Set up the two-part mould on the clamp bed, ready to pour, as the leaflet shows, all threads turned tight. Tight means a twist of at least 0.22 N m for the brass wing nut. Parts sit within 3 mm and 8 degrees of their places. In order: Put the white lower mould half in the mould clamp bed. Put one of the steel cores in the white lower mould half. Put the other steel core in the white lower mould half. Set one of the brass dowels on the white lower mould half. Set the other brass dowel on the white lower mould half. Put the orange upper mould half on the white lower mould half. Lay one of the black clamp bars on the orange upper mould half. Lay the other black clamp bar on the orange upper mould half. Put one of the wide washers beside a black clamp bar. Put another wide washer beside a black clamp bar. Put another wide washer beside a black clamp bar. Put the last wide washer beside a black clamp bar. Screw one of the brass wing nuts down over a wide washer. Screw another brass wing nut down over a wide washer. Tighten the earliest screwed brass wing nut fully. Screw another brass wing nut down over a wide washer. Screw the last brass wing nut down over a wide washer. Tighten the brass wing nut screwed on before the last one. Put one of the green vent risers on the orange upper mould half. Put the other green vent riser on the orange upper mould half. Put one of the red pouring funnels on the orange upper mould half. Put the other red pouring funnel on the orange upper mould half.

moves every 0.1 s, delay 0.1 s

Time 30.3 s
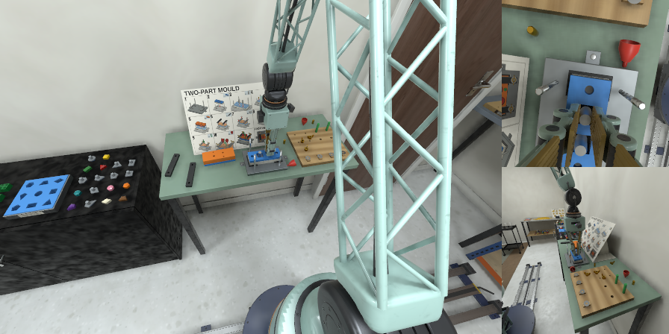C549 R522664415500600500520500402017e532476358

hold
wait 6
R500500500500500500512
hold
hold
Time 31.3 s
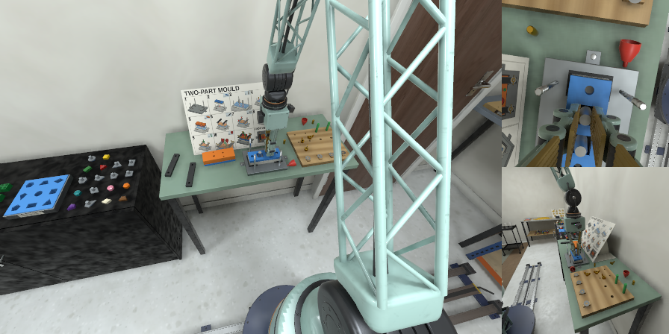C549 R522665415500600500520500402017e532477359

hold
R500495500
R500484500
R502475500
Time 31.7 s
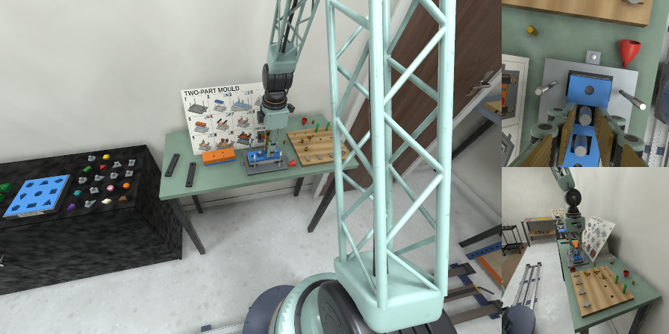C549 R522664415500600500520500402029e532476358

R508474501
R519479502499500500497
R535485504
R545492507
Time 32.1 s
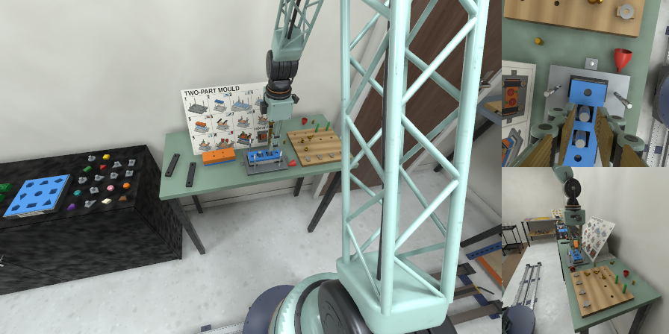C549 R526653415500600500520500402029e536470351

R546497514
R537500523
R521501536
R507504545
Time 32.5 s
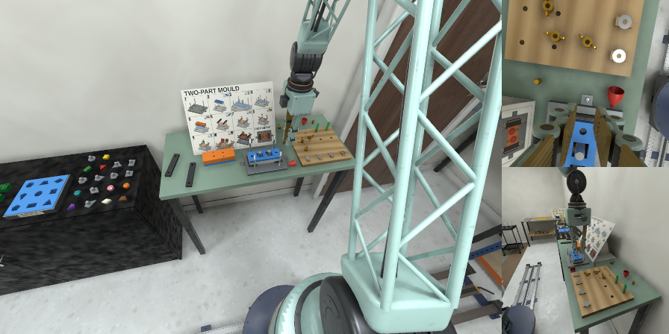C549 R544651422498600500520500402026e547471353

R497509548
R493516541
R493523528
R496524515
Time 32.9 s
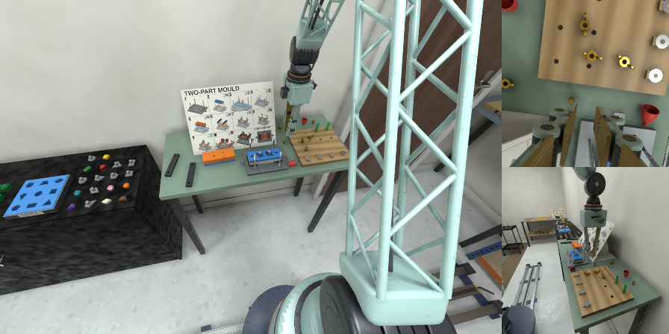C549 R545655440499600498520498402026e547481364

R498518507
R499510501
R499504500
hold
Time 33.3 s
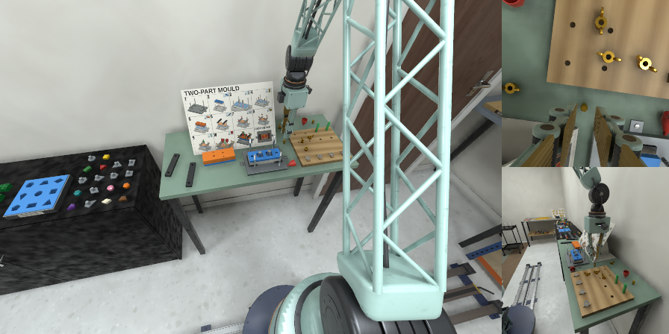C549 R544662444500600499520499402026e546486370

hold
R500500500
R500504500
R500511501
